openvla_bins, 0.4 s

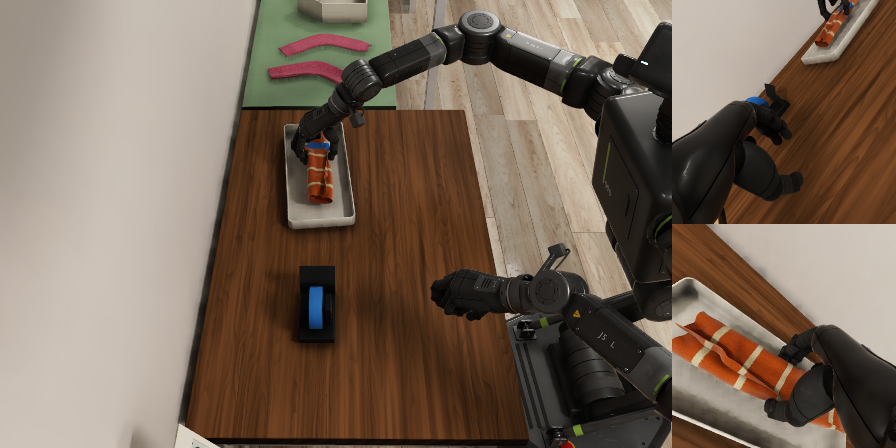R -45 -159 1530, 1 68 74, -100 7 -4, 44, tips 15 14 124, 23 73 126, 6 74 125, -11 42 58, -22 42 52. L 221 150 1182, -21 55 81, 85 51 -12, 43, tips 15 -18 124, 24 -75 125, 6 -76 125, -10 -40 66, -22 -39 59. Base. Camera 1078, -1 -68 -74

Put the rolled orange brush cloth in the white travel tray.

130 144 134 128 129 127 78 128 128 128 128 128 128 128 128 128 128 128 128 128 128 128 128 128 128 128 128 128 115 128 128 128 128 128 128 128 128 128 128 128 128 128 128 128 128 128 128
